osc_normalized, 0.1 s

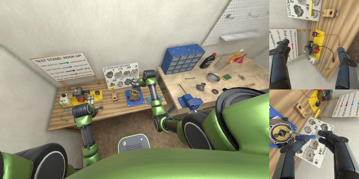R 592 -101 1135, 46 66 -59, 35 48 80, 22, tips 0 -20 145, 12 19 147, -12 19 146. L 447 247 1147, 76 5 -64, -64 -4 -76, 126, tips 0 75 145, 12 -74 147, -12 -74 147. Base. Head -12 58. Camera 99 -14 1834, 52 -11 -85, -21 -98 0

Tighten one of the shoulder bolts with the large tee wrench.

[0.017, -0.021, -0.001, -0.003, 0.011, 0.330, 0.66, 0.000, 0.000, 0.000, 0.000, 0.000, 0.000, 0.000, 0.000, 0.000, 0.000, 0.000, 0.000, 0.000, 0.000, 0.000, -1.00, 0.000, 0.000, 0.000, 0.000, 0.000, 0.000, 0.000, 0.000, 0.000, 0.000, 0.000, 0.000, 0.000, 0.000]
